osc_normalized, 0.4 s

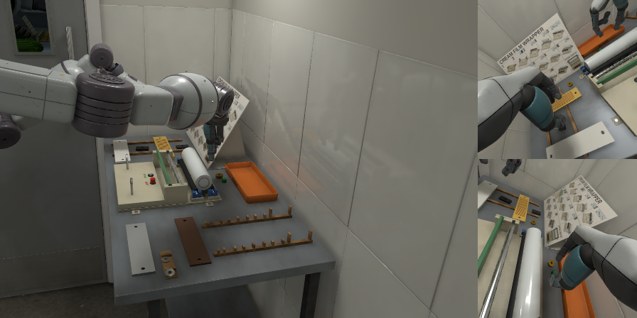R 849 168 928, -1 1 -100, 40 92 0, 23, tips 21 27 153, 23 85 155, 8 54 93. L 623 473 970, 0 0 -100, -100 -1 0, 41, tips 21 -28 153, 33 -89 154, 9 -89 154. Base. Camera 523 -1140 1476, 28 88 -39, 96 -28 5

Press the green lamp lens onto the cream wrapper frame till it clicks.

[0.285, 0.012, -0.197, -0.004, 0.000, -0.136, 0.79, 0.000, 0.017, -0.002, 0.002, -0.009, 0.001, 0.000, 0.000, 0.000, 0.000, 0.000, 0.000, 0.000, 0.000, 0.000, 0.32, 0.000, 0.000, 0.000, 0.000, 0.000, 0.000, 0.000, 0.000, 0.000, 0.000, 0.000, 0.000]
